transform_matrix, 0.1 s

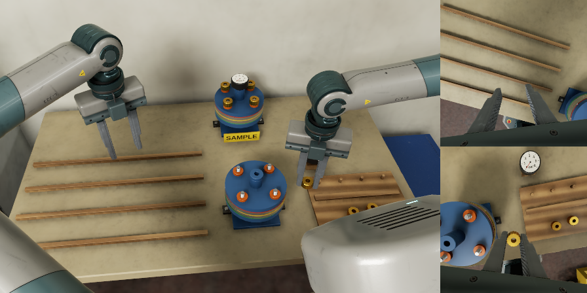R 481 -116 981, -1 0 -100, -40 -92 1, 26. L 586 297 1062, 0 0 -100, 36 -93 0, 50. Camera -33 176 1688, 68 -11 -73, -17 -99 -1
right matrix: 0.917 -0.399 -0.006 0.481 -0.399 -0.917 -0.005 -0.116 -0.004 0.007 -1.000 0.981; gripper: 0.026
left matrix: 0.934 0.356 -0.001 0.586 0.356 -0.934 -0.002 0.297 -0.002 0.001 -1.000 1.062; gripper: 0.050

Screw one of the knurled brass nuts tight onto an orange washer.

right matrix: 0.966 -0.260 0.002 0.507 -0.260 -0.966 -0.004 -0.060 0.003 0.004 -1.000 1.016; gripper: 0.014
left matrix: 0.934 0.356 -0.001 0.586 0.356 -0.934 -0.002 0.296 -0.002 0.001 -1.000 1.062
